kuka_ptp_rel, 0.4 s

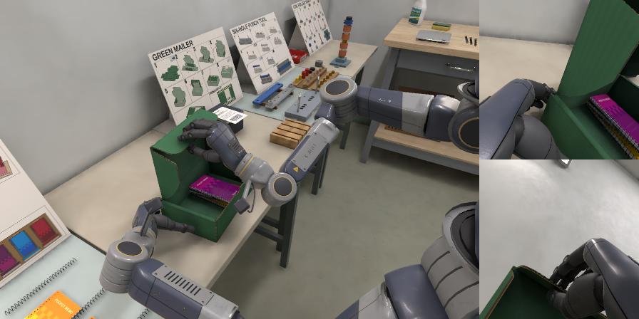R joints 6 80 -111 82 -39 -86 117, 628 58 1016, 98 10 -17, 17 2 98, 5, tips 15 35 124, 21 56 126, 4 56 125, -13 55 122, -27 56 108. L joints 29 46 -28 58 80 -72 -4, 623 132 843, -16 -81 -56, -97 22 -5, 96, tips 15 12 123, 21 -106 124, 4 -106 125, -13 -107 122, -28 -103 103. Torso joints 474. Base. Camera 211 514 1402, 42 -69 -59, -86 -52 0

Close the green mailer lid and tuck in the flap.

R: PTP_REL {A1 3.29, A2 6.12, A3 8.74, A4 9.84, A5 19.75, A6 4.96, A7 -12.17}
R: GRIP(62.0)
R: SET_thumb({thumb_x -0.2, thumb_y -27.5, thumb_z 0.1})
R: SET_index({index_x -0.3, index_y 29.9, index_z -1.4})
R: SET_middle({middle_x 0.4, middle_y 30.6, middle_z -0.7})
R: SET_ring({ring_x 0.9, ring_y 27.5, ring_z 0.7})
R: SET_little({little_x -1.2, little_y 28.2, little_z 1.2})
L: PTP_REL {A1 0.03, A2 -0.06, A3 -0.01, A4 0.09, A5 -0.02, A6 0.00, A7 0.01}
